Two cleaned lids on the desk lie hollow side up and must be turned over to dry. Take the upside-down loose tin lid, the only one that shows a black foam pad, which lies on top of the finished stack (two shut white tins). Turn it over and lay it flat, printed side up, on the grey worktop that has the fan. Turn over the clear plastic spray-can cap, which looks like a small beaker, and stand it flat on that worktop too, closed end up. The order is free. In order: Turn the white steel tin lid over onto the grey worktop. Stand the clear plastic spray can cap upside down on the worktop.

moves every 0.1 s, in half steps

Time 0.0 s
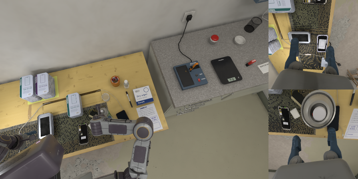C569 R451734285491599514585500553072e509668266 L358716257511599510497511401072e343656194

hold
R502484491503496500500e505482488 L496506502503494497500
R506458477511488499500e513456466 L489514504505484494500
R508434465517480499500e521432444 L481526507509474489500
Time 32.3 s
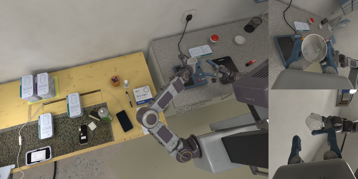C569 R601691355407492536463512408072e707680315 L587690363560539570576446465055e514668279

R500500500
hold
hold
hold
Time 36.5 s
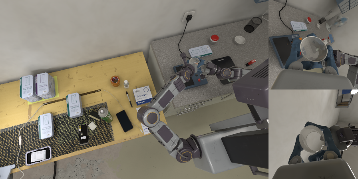C569 R584690361407492535464513408051e690675324 L589689363561537569575446463069e515668280

hold
hold
L498500499
R500500500500500500504 L489494488
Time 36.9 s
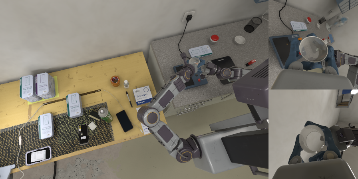C569 R584690361407492536464513408053e690675324 L589689363562537569575446463072e515668280

L477486475
L460480461500498503500
L443476452499496504500
L424478447499492510500
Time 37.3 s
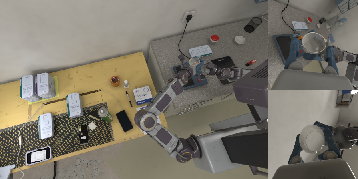C569 R584690361407492536464513408052e690675324 L584687358560538570576446463072e510668274

L408482444500488518500
L390486444501482527500
R500500500493500502500 L376490443500478534500
R500500500460496516500 L367492444499474536500
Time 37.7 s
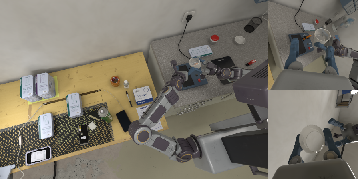C569 R584690361407492536464512408052e690675324 L568684349549544575585456470072e504668261

R500500500423494529500e509522505 L366492445499474536500
R500500500394492542500 L378494450499476533500
R500500500381490546500 L394494458498478530500e483518455
R500498500375490549500 L428498471498484522500
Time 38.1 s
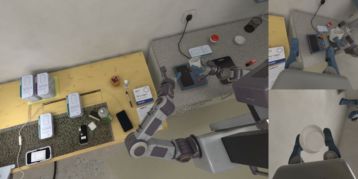C569 R584690361407492536470460413052e691679325 L548683340530551580594473482072e500670249

R500498500375490549500
R500500500375490549500
R500500500375490549500
R500500500372490550500
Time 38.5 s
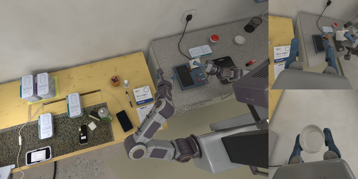C569 R584690361407492536493408461052e693683326 L543683338524553581596478486072e499671248

R500500500372488550500
R500500500374488551500
R500500500375490549500e506530505
R500500500375490549500
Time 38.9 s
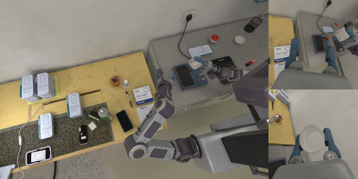C569 R584690361407492535520407531052e694687327 L543683338524553581596478486072e499671248

R502500501374490548500
R502500501374490548500
R505502504379492548500
R524512518408502535500
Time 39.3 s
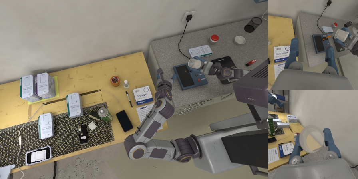C569 R584690362407493536535457583052e694691327 L543683338524553581596478486072e499671248

R549524538441514518500
R578538560465526502500
R596546575474534494500
R607552584474538491500
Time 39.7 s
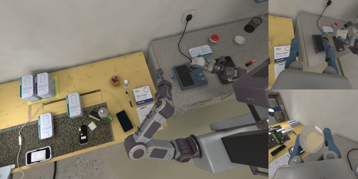C569 R594695369412498547547485587052e700693324 L543683338524553581596478486072e499671248

R611554588474540491500
R613556589474540491500
R614558588473540488500e531508476
R616558589473542488500
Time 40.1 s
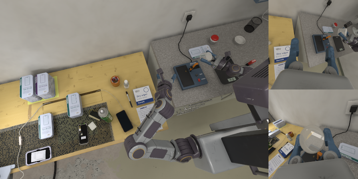C569 R612704384424510564564494577052e707694319 L543683338524553581596478486072e499671248

R617558588473542488500
R617556588474542491500
R617556588474542491500
R617556588472542490500
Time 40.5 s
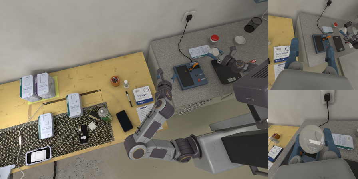C569 R631713398441525577580500561052e710694317 L543683338524553581596478486072e500671248

R617556585473542488500
R617556585473542488500
R617556585473542488500
R617556585472542490500
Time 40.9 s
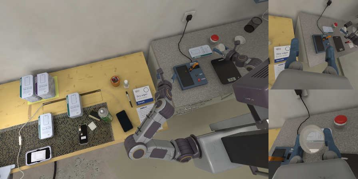C569 R650722412462540583591503541052e707693319 L543683338524553581596478486072e500671248

R615554584474540491500
R614556582475540489500
R611558580475540489500
R597566571478536489500
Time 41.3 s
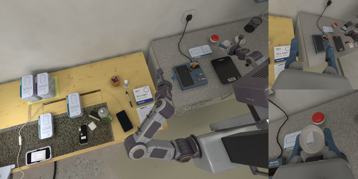C569 R668732426482554582598503519052e699693325 L543683338524553581596478486072e500671248

R579572561481530492500
R552582544490520494500
R530590530494512495500
R513588519
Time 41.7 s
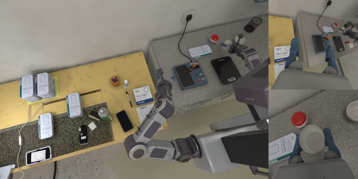C569 R679744435495561579600501506052e684700332 L543683338524553581597478486072e500671248

R504580511
R500562506501502498500
R497546503
R496530502
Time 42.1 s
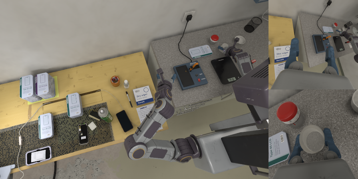C569 R680756436497562579600500504052e674710333 L543683338524553581596478486072e500671248

R496520502
R496510502500498500500
hold
hold
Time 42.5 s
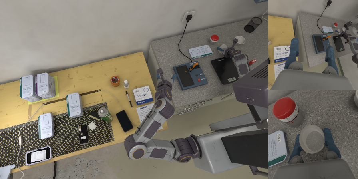C569 R680758436496561579600500505052e672712333 L543683338524553581596478486072e500671248

R500502500
hold
hold
hold
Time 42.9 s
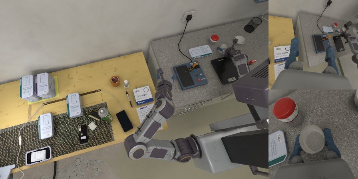C569 R680758436496561579600500505052e672713333 L543683338524553581596478486072e500671248

hold
R500502500500500500520
hold
hold
hold
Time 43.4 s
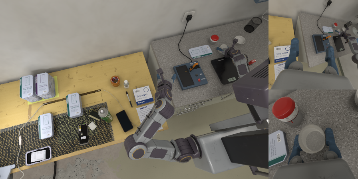C569 R680758436496561579600500505065e672713333 L543683338524553581596478486072e500671248

hold
hold
R507508495499502502500e518490500
R506502487e554476498
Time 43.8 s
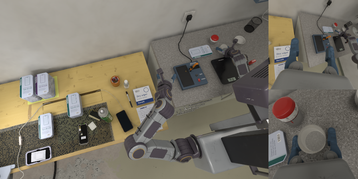C569 R680758436496561579600500505072e672713333 L543683338524553581596478486072e500671248

R501478483500500500500e584458490
R495456478
R496436473
R499436467
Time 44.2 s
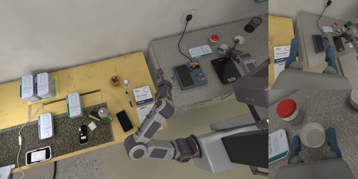C569 R680754433497561579600500504072e686706331 L543683338524553581596478486072e500671248

R500428463
R501418462
R502406460
R502400460
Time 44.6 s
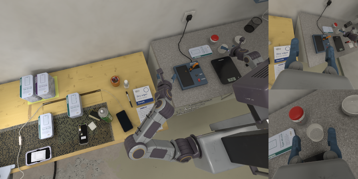C569 R680741427497561579600500505072e697698326 L543683338524553581596478486072e500671248

R504400461
R503410466
R502430473
R500458484
